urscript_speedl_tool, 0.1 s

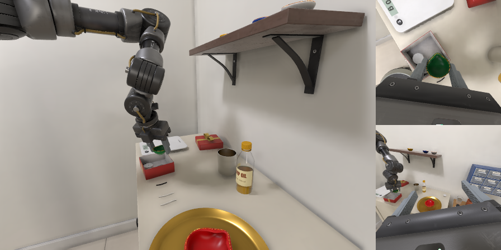R -226 -51 25, 83 7 55, 54 -33 -78, 110. L -113 265 569, 14 92 36, 93 0 -37, 53. Camera 365, -1 30 95, 100 5 0

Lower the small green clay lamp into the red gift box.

speedl(in_tool([0.000, 0.000, 0.000, 0.00, 0.00, 0.00]), a=5) # right
rq_move(0) # right
speedl(in_tool([0.012, -0.084, 0.072, 0.02, 0.00, -0.03]), a=5) # left
rq_move(146) # left
